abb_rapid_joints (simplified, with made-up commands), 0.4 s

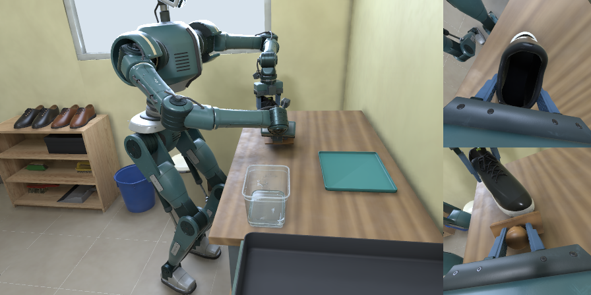R joints 65 29 -81 72 -56 64 -80, 484 -14 49, -24 76 -60, 96 28 -3, 37. L joints 80 50 -92 122 -100 86 -154, 369 175 75, -1 0 -100, 72 69 -1, 70. Torso joints 373. Base. Camera 853 -1054 517, -46 78 -42, 87 48 -7
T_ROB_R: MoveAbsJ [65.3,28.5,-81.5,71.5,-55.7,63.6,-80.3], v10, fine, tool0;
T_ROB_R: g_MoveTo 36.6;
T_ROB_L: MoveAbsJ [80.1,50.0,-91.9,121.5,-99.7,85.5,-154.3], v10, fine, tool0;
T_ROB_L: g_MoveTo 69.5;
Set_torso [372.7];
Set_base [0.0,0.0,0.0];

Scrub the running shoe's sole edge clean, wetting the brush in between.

T_ROB_R: MoveAbsJ [68.5,13.7,-79.4,44.3,-53.8,73.8,-89.7], v300, fine, tool0;
T_ROB_R: g_MoveTo 0.0;
T_ROB_L: MoveAbsJ [80.4,50.4,-92.0,121.6,-100.2,85.4,-157.4], v20, fine, tool0;
T_ROB_L: g_MoveTo 60.6;
Set_base [-0.1,0.0,0.0];
